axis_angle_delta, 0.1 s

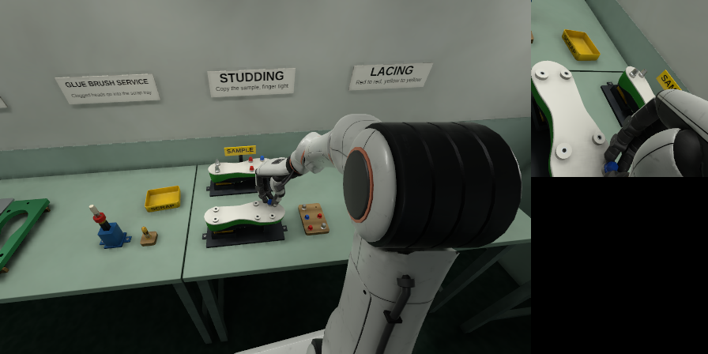R 584 -9 141, 0 -1 -100, 86 51 0, 8, tips 21 50 177, 34 81 179, 9 77 179, -14 57 93, -30 56 84. Base. Camera 23 138 761, 73 -17 -67, -22 -97 0

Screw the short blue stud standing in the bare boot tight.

position: 0.0 0.0 0.0; gripper: 0.0; thumb: 0.2 2.1 -0.7; index: -0.2 -1.2 -0.4; middle: -0.1 -0.6 -0.5; ring: 0.0 0.0 -0.4; little: 0.1 0.0 -0.4
base: 0.0 0.0 0.0
